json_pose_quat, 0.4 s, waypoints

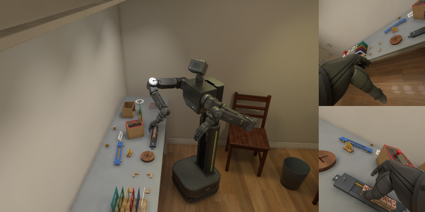R 486 10 950, 16 29 -94, 87 -50 -1, 30, tips 13 9 105, 13 68 106, 6 36 62, -8 34 55, -18 32 50. L 302 422 1128, 0 0 -100, -100 0 0, 81, tips 13 10 103, 18 -89 104, 3 -90 105, -11 -90 102, -24 -88 86. Base. Camera 1054 1402 2079, -36 -79 -50, -91 42 -2
{"right": {"position": [0.486, 0.010, 0.950], "rotation": [0.087, -0.854, -0.492, -0.143], "gripper": 0.030, "thumb": [0.013, 0.009, 0.105], "index": [0.013, 0.068, 0.106], "middle": [0.006, 0.036, 0.062], "ring": [-0.008, 0.034, 0.055], "little": [-0.018, 0.032, 0.050]}, "left": {"position": [0.302, 0.422, 1.128], "rotation": [0.002, 0.707, -0.707, 0.000], "gripper": 0.081, "thumb": [0.013, 0.010, 0.103], "index": [0.018, -0.089, 0.104], "middle": [0.003, -0.090, 0.105], "ring": [-0.011, -0.090, 0.102], "little": [-0.024, -0.088, 0.086]}, "base": [0.000, 0.000, 0.000]}

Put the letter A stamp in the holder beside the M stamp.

{"right": {"index": [0.012, 0.068, 0.106], "little": [-0.018, 0.033, 0.049]}, "left": {"position": [0.301, 0.422, 1.128]}, "base": [0.002, -0.002, 0.011]}
